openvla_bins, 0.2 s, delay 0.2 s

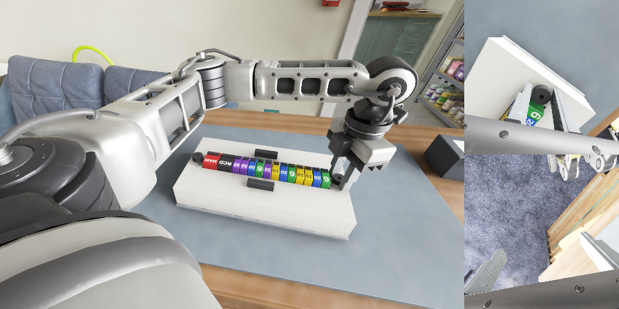R 430 201 -71, 0 77 64, -66 -48 58, 110. L 231 51 441, 0 77 64, 18 63 -76, 30. Base. Head 49 40. Camera 409, 0 -77 -64

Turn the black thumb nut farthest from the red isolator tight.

128 128 128 128 128 128 255 128 128 128 128 128 128 29 128 128 128 128 128
